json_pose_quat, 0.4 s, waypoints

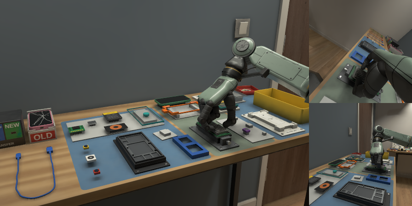R 110 394 36, -7 -9 -99, -77 64 0, 21, tips 23 29 129, 23 83 131, 8 55 75, -13 51 68. Base. Camera -693 214 408, 85 42 -33, 44 -90 -1
{"arm": {"position": [0.110, 0.394, 0.036], "rotation": [0.053, 0.424, -0.904, 0.027], "gripper": 0.021, "thumb": [0.023, 0.029, 0.129], "index": [0.023, 0.083, 0.131], "middle": [0.008, 0.055, 0.075], "ring": [-0.013, 0.051, 0.068]}, "base": [0.000, 0.000, 0.000]}

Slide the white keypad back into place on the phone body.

{"arm": {"gripper": 0.024, "thumb": [0.023, 0.026, 0.129], "index": [0.023, 0.085, 0.131]}}
